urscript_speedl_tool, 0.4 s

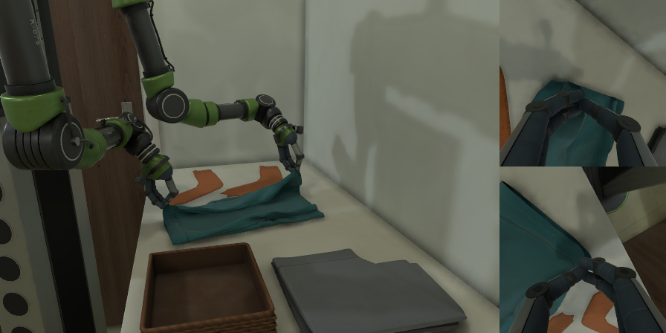R -259 401 1005, 5 98 20, -95 -2 33, 0, tips 0 -2 140, 12 3 143, -12 5 144. L 146 363 1193, 31 94 -14, 51 -29 -81, 0, tips 0 4 141, 12 -8 144, -12 -8 144. Base. Camera 469, -1 28 96, 100 3 0

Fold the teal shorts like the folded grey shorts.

speedl(in_tool([-0.005, 0.008, 0.035, 0.05, 0.03, -0.07]), a=5) # right
rq_move(255) # right
set_thumb([0.000, 0.000, 0.000]) # right
set_index([0.000, 0.000, 0.000]) # right
set_middle([0.000, 0.000, 0.000]) # right
speedl(in_tool([-0.001, -0.042, 0.049, -0.04, -0.09, 0.02]), a=5) # left
rq_move(255) # left
set_thumb([0.000, 0.000, 0.000]) # left
set_index([0.000, 0.000, 0.000]) # left
set_middle([0.000, 0.000, 0.000]) # left
set_base([0.000, 0.000, 0.000])
